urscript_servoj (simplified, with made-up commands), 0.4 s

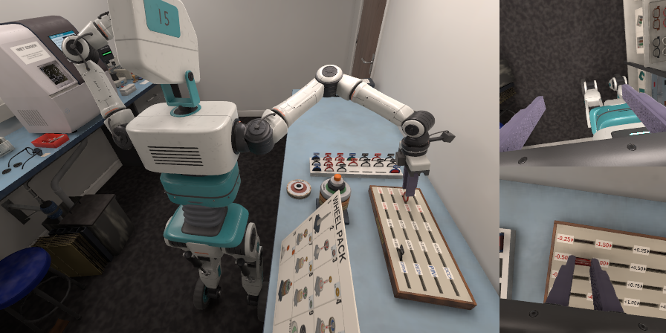R joints 115 39 89 92 78 67 139, 88 -741 86, 0 -19 -98, -100 1 0, 25. L joints 161 28 -118 84 149 -109 50, 335 164 433, 0 0 -100, 0 -100 0, 128. Torso joints 390. Base. Camera -566 -377 700, 75 22 -62, 20 -97 -11
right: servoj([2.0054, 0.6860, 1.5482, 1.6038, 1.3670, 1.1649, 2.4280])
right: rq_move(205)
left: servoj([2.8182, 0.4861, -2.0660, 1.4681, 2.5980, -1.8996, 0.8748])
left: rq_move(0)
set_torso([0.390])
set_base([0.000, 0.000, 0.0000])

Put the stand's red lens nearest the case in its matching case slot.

right: servoj([1.9935, 0.6930, 1.5785, 1.6075, 1.3823, 1.1387, 2.4193])
right: rq_move(255)
set_base([0.000, 0.000, -0.0001])
